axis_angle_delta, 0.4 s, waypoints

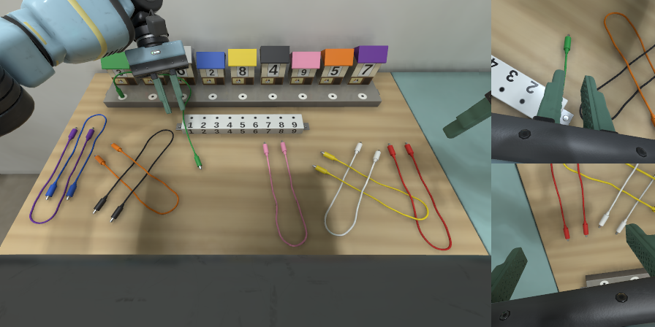R 428 -391 185, 8 1 -100, -7 100 1, 110. L 554 160 104, -64 -23 -73, -35 94 1, 20. Base. Head 0 60. Camera 213 0 444, 50 0 -87, 0 -100 0

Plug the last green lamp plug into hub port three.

right position: 0.0 0.0 0.0
left position: -1.0 -1.2 -2.9; rotation: -0.36 0.90 0.26 7.5
base: 0.0 0.0 0.0
head: -0.2 -0.1
